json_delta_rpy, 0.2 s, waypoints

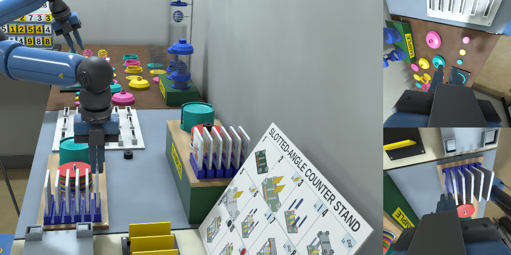R 466 -502 124, 0 9 -100, -100 -1 0, 5. L 407 332 212, 37 14 -92, -93 5 -36, 22. Base. Camera 463 -1539 630, 19 91 -37, 98 -19 5

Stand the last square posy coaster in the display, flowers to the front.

{"right": {"position": {"x": 0.0, "y": 0.0, "z": -2.0}, "rotation": {"roll": -0.1, "pitch": -0.3, "yaw": 0.0}, "grip": 0.00}, "left": {"position": {"x": 0.8, "y": 0.0, "z": 0.0}, "rotation": {"roll": -0.2, "pitch": 0.2, "yaw": 0.1}}, "base": {"forward": 0.2, "left": -0.6, "turn_left": 0.0}}
